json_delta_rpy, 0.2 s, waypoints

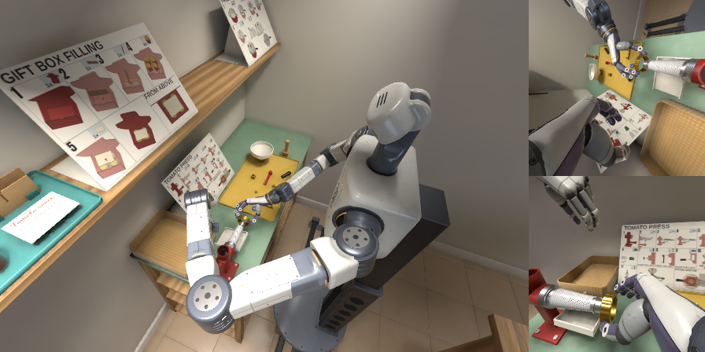R 459 -22 935, 18 66 -73, 98 -7 18, 59, tips 21 13 124, 25 82 128, 4 93 125, -12 94 122, -28 95 107. L 599 101 1089, 59 0 -81, 30 93 23, 44, tips 15 -17 124, 23 -76 126, 6 -77 125, -10 -40 66, -21 -39 59. Base. Camera 198 572 1891, 21 -67 -72, -93 -36 6

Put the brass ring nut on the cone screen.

{"right": {"position": {"x": -0.6, "y": 16.1, "z": 0.0}, "rotation": {"roll": 0.1, "pitch": 0.0, "yaw": -0.7}, "grip": 0.46, "thumb": {"thumb_x": 1.8, "thumb_y": 14.3, "thumb_z": -2.0}, "index": {"index_x": -1.6, "index_y": -12.7, "index_z": -0.7}, "middle": {"middle_x": -0.1, "middle_y": 0.8, "middle_z": 0.0}, "ring": {"ring_x": -0.1, "ring_y": 0.4, "ring_z": -0.1}, "little": {"little_x": -0.3, "little_y": -0.1, "little_z": 0.2}}, "left": {"position": {"x": -0.3, "y": -0.1, "z": 0.4}, "rotation": {"roll": -0.2, "pitch": 0.2, "yaw": 0.2}, "thumb": {"thumb_x": 0.1, "thumb_y": 0.7, "thumb_z": 0.0}, "index": {"index_x": -0.1, "index_y": -0.3, "index_z": -0.5}, "middle": {"middle_x": 0.0, "middle_y": -0.7, "middle_z": 0.0}, "ring": {"ring_x": -0.1, "ring_y": -0.1, "ring_z": -0.3}, "little": {"little_x": 0.3, "little_y": -0.1, "little_z": -0.3}}, "base": {"forward": 0.0, "left": 0.2, "turn_left": 0.0}}
